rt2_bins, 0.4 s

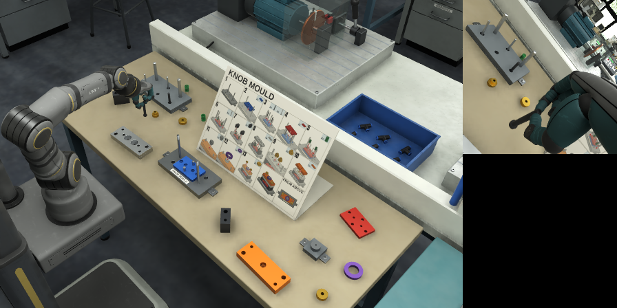R 401 57 159, 5 2 -100, 98 17 5, 0, tips 15 29 90, 16 46 92, 5 35 58. Base. Camera -239 -983 1151, 49 50 -71, 72 -70 0

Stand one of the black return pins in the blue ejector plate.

0 118 58 125 129 125 128 255 128 128 128 128 128 128 128 128 128 128 128 128
